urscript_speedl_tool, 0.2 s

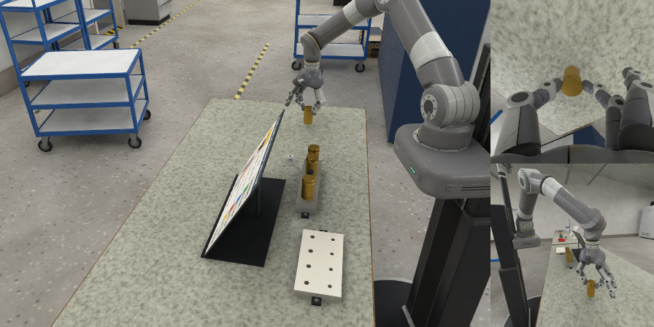R 253 760 1630, 0 100 0, -64 0 77, 34, tips 0 -30 176, 30 97 176, 0 27 178, -30 96 176. Base. Camera 854, -1 54 84, 100 2 0

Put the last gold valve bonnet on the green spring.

speedl(in_tool([-0.001, 0.001, -0.014, 0.00, 0.00, 0.00]), a=5)
rq_move(224)
set_thumb([0.000, 0.000, 0.000])
set_index([0.000, -0.005, 0.001])
set_middle([0.000, 0.000, 0.000])
set_ring([0.000, 0.000, 0.000])
set_base([0.000, 0.000, 0.00])
